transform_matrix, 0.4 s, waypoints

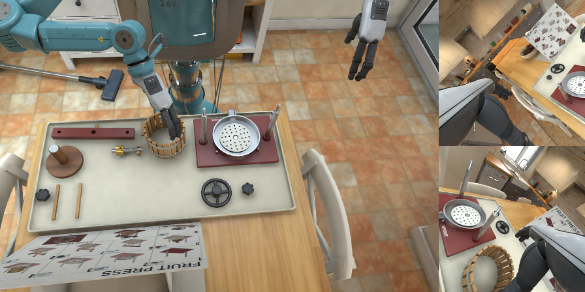R 448 -70 150, 0 0 -100, 90 43 0, 96, tips 15 -25 115, 21 120 116, 4 120 117. L 424 390 329, 0 0 -100, -98 17 0, 96, tips 15 12 123, 21 -106 124, 4 -106 125. Base. Camera 932 -12 860, -47 10 -88, 10 99 6
right matrix: -0.433 0.901 -0.002 0.448 0.901 0.433 0.002 -0.070 0.003 -0.001 -1.000 0.150; gripper: 0.096; thumb: 0.015 -0.025 0.115; index: 0.021 0.120 0.116; middle: 0.004 0.120 0.117
left matrix: -0.174 -0.985 0.002 0.424 -0.985 0.174 0.002 0.390 -0.003 -0.002 -1.000 0.329; gripper: 0.096; thumb: 0.015 0.012 0.123; index: 0.021 -0.106 0.124; middle: 0.004 -0.106 0.125
base: 0.000 0.000 0.000

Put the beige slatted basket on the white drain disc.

right matrix: -0.432 0.902 -0.004 0.448 0.902 0.432 -0.001 -0.071 0.001 -0.004 -1.000 0.128; thumb: 0.015 -0.026 0.114; middle: 0.004 0.121 0.117
left matrix: -0.173 -0.985 0.002 0.424 -0.985 0.173 0.003 0.391 -0.003 -0.001 -1.000 0.329
